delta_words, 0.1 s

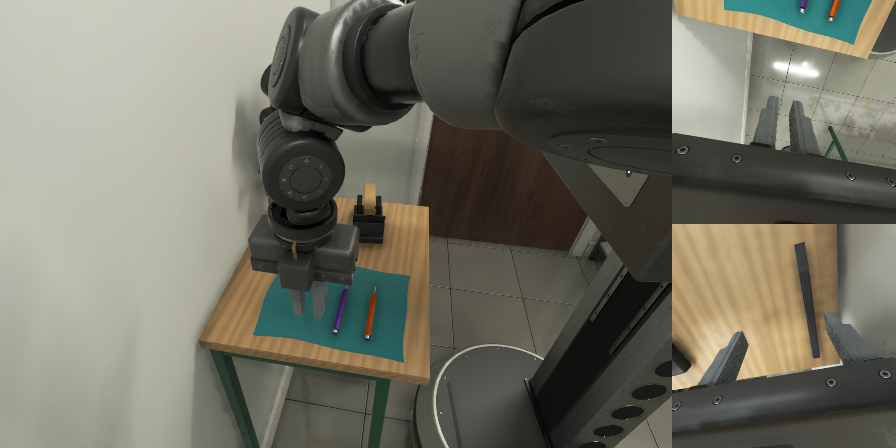R -110 550 756, 0 100 0, -99 0 17, 86. L -34 382 307, 0 100 0, 98 0 -20, 14. Base. Camera 589, 0 63 77, 100 0 0

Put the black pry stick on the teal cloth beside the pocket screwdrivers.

R down 18 tipaway 0 open 1 B500500500
